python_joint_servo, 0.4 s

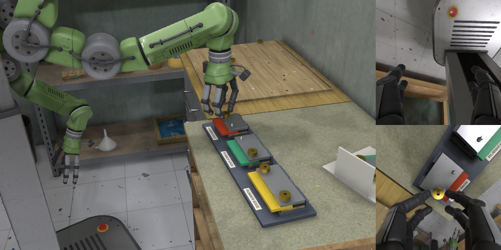R joints 22 -32 87 53 128 137 -95, 424 -339 927, 0 0 -100, -94 -35 0, 27, tips 19 -21 147, 18 21 147, -18 21 146, -18 -21 147. L joints -6 -21 -11 80 157 86 -111, 59 189 552, -42 0 -91, 0 -100 0, 126, tips 18 74 147, 18 -74 147, -18 -74 147, -18 74 147. Torso joints 744. Base. Camera -165 -1153 1465, 44 74 -50, 85 -53 -5
right.servo_j([0.389, -0.559, 1.520, 0.918, 2.233, 2.396, -1.653])
right.gripper.move(0.027)
right.move_thumb(0.019, -0.021, 0.147)
right.move_index(0.018, 0.021, 0.147)
right.move_middle(-0.018, 0.021, 0.146)
right.move_ring(-0.018, -0.021, 0.147)
left.servo_j([-0.101, -0.366, -0.188, 1.390, 2.746, 1.508, -1.931])
left.gripper.move(0.126)
left.move_thumb(0.018, 0.074, 0.147)
left.move_index(0.018, -0.074, 0.147)
left.move_middle(-0.018, -0.074, 0.147)
left.move_ring(-0.018, 0.074, 0.147)
torso.move(0.744)
base.move(0.000, 0.000, 0.000)

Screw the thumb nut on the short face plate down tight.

right.servo_j([0.427, -0.581, 1.527, 0.931, 2.235, 2.397, -2.556])
right.gripper.move(0.026)
right.move_thumb(0.019, -0.021, 0.146)
left.servo_j([-0.101, -0.365, -0.188, 1.389, 2.746, 1.507, -1.931])
